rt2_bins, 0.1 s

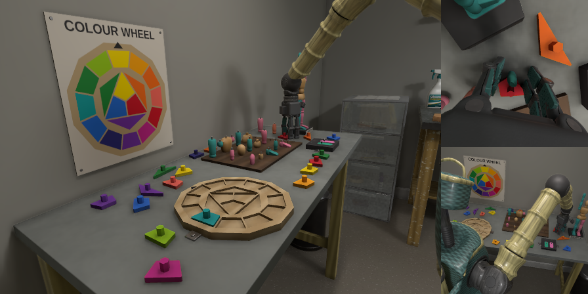R 846 -337 19, -1 -2 -100, -94 34 1, 48. Base. Camera 62 571 297, 80 -53 -27, -56 -83 -4

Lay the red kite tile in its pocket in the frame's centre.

0 128 128 128 128 128 128 150 128 128 128
